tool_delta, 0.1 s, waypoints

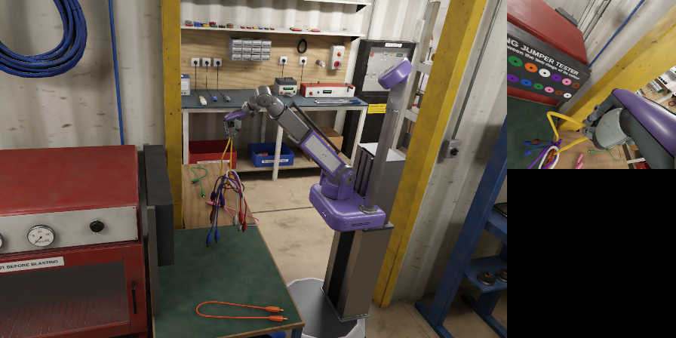R -55 612 1509, -8 100 2, -97 -8 21, 0, tips 16 43 122, 24 51 120, 7 51 124, -8 29 64, -17 31 56. Base. Camera 1157, 3 45 89, 100 -8 0

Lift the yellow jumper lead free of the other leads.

R552502434483499508500t504535478i494482492m496479487r500500499l501500501 B500499500
